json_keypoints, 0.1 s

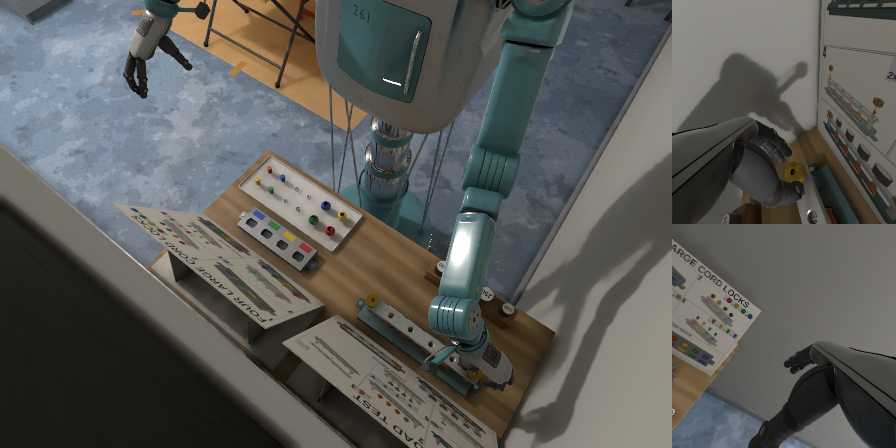R 397 -368 341, 0 0 -100, 99 -17 0, 96, tips 15 -12 123, 21 106 124, 4 106 125. L 453 509 99, 0 0 -100, 17 -99 0, 37, tips 15 -21 124, 24 -73 125, 6 -73 125. Base. Camera 716 365 974, -36 -30 -88, -61 79 -1
{"right": {"points": [397.1, -368.0, 460.9, 340.2, -358.1, 340.8, 454.5, -377.8, 341.0], "thumb": [15.0, -12.0, 123.1], "index": [21.2, 105.6, 124.3], "middle": [4.0, 106.3, 125.3]}, "left": {"points": [452.8, 509.2, 219.5, 457.5, 480.9, 99.5, 447.9, 537.2, 99.4], "thumb": [15.1, -21.1, 124.0], "index": [23.5, -73.2, 125.0], "middle": [6.5, -73.3, 124.7]}, "base": [0.0, 0.0, 0.000]}

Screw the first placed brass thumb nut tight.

{"right": {"points": [396.9, -368.1, 461.0, 339.9, -358.2, 340.9, 454.3, -377.8, 341.1]}, "left": {"points": [453.9, 508.5, 208.5, 459.0, 479.1, 88.5, 448.0, 537.9, 88.5], "thumb": [15.0, -19.3, 124.2], "index": [23.5, -74.2, 125.0], "middle": [6.5, -74.2, 125.7]}, "base": [0.0, 0.2, 0.000]}
